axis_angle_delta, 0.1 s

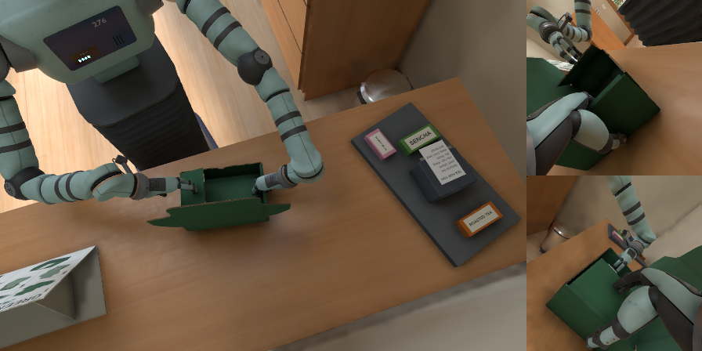R 472 -12 106, 6 13 -99, 41 90 15, 74, tips 12 -4 104, 18 82 106, 3 82 105. L 563 199 18, -4 -12 -99, 32 94 -12, 4, tips 10 -29 104, 17 -45 105, 4 -47 104. Base. Camera 842 67 983, -31 15 -94, 51 86 -3

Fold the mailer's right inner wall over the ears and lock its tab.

right position: 0.2 0.6 -1.8; rotation: -0.93 0.38 0.00 4.1; gripper: 7.5; thumb: 0.0 0.0 0.0; index: 0.0 0.2 0.0; middle: 0.0 0.1 0.0
left position: 0.0 0.0 -0.1; rotation: -0.39 0.83 0.40 0.1; gripper: 0.0; thumb: 0.5 -1.5 -0.5; index: 0.0 1.1 -0.4; middle: 0.0 0.6 -0.3
base: 0.0 0.0 0.0
